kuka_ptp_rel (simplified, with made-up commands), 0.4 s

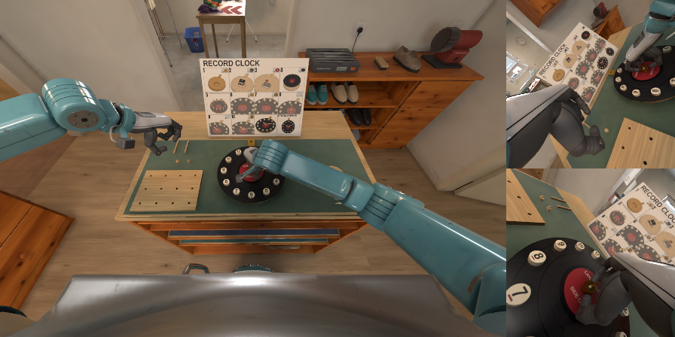R joints 48 16 -67 99 18 -78 50, 472 2 37, 0 -1 -100, 94 33 -1, 17, tips 17 24 107, 17 68 108, 6 45 63. L joints 77 68 -76 120 67 -57 27, 466 246 176, 0 0 -100, -87 49 0, 15, tips 17 -26 106, 17 -68 108, 6 -44 74. Torso joints 365. Base. Head 0 55. Camera 121 0 550, 57 0 -82, 0 -100 0

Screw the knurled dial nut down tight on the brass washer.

R: PTP_REL {A1 10.06, A2 4.92, A3 -5.05, A4 -11.00, A5 41.18, A6 19.37, A7 -54.76}
R: GRIP(15.3)
R: SET_thumb({thumb_x 0.2, thumb_y 1.1, thumb_z 0.0})
R: SET_index({index_x -0.3, index_y 1.2, index_z 0.0})
R: SET_middle({middle_x 0.0, middle_y -1.5, middle_z 9.0})
L: PTP_REL {A1 0.04, A2 -0.01, A3 0.01, A4 0.02, A5 0.01, A6 -0.05, A7 0.03}
L: GRIP(15.2)
